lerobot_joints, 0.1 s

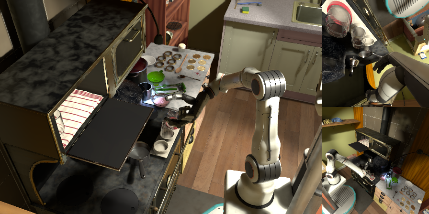R joints 65 11 120 31 104 54, 480 -266 999, 95 28 13, -7 60 -80, 77, tips 21 17 177, 34 116 178, 9 115 178, -14 57 94, -31 56 84. Torso joints 396. Base. Camera 323 899 2056, 12 -74 -66, -99 -17 0
{"j1.pos": 65.3, "j2.pos": 11.3, "j3.pos": 119.6, "j4.pos": 31.2, "j5.pos": 103.8, "j6.pos": 54.4, "grip.pos": 57, "thumb_x.pos": 21.3, "thumb_y.pos": 16.9, "thumb_z.pos": 176.7, "index_x.pos": 33.6, "index_y.pos": 115.6, "index_z.pos": 178.2, "middle_x.pos": 9.3, "middle_y.pos": 115.4, "middle_z.pos": 177.5, "ring_x.pos": -13.7, "ring_y.pos": 57.2, "ring_z.pos": 93.7, "little_x.pos": -30.6, "little_y.pos": 55.6, "little_z.pos": 84.3, "t1.pos": 396.0, "forward.pos": 0.0, "left.pos": 0.0, "turn_left.pos": 0.0}

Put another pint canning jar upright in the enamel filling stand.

{"j1.pos": 61.9, "j2.pos": 5.9, "j3.pos": 118.1, "j4.pos": 30.6, "j5.pos": 98.5, "j6.pos": 58.9, "grip.pos": 57, "thumb_x.pos": 21.4, "thumb_y.pos": 17.1, "thumb_z.pos": 176.8, "index_x.pos": 33.5, "index_y.pos": 115.5, "index_z.pos": 178.2, "middle_x.pos": 9.3, "middle_y.pos": 115.5, "middle_z.pos": 177.6, "ring_x.pos": -13.7, "ring_y.pos": 57.4, "ring_z.pos": 93.0, "little_x.pos": -30.4, "little_y.pos": 55.6, "little_z.pos": 84.4, "t1.pos": 396.1, "forward.pos": 0.1, "left.pos": -0.2, "turn_left.pos": 0.0}
